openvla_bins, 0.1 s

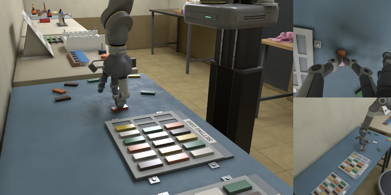R -98 14 1014, -1 92 39, -45 -35 82, 1, tips 0 -13 176, 30 119 162, 0 12 178, -30 120 160. Base. Camera 419, 0 -93 -37

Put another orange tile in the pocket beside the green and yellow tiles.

129 123 124 129 130 129 0 128 128 128 128 126 130 128 128 128 128 126 130 128 128 128
